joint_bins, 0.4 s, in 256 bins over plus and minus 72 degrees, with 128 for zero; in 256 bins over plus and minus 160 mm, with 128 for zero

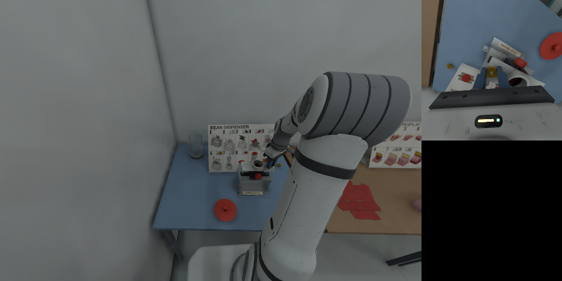R joints 24 15 117 0 48 128, 465 -178 189, 0 -1 -100, -48 88 -1, 23. Torso joints 465. Base. Camera 9 146 728, 78 -4 -63, -5 -100 0

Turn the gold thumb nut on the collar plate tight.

128 128 128 128 128 163 0 128 128 128 128
